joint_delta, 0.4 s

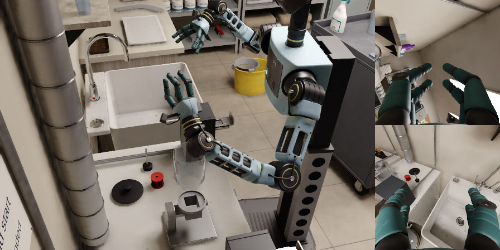R joints -7 54 40 134 -90 79 -100, 433 -295 376, 68 49 -54, 60 -80 3, 112, tips 19 -66 131, 19 66 131, -19 66 131, -19 -66 131. L joints 21 40 5 102 -26 51 -79, 506 246 525, 31 -75 58, -32 49 81, 19, tips 19 17 131, 19 -18 131, -19 -18 131, -19 18 131. Torso joints 791. Base. Camera 528 1241 1131, -5 -78 -62, -100 7 -1

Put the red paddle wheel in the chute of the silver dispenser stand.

L486510458482572248709486t500492497i500511496m500511496r500489496 B500500500
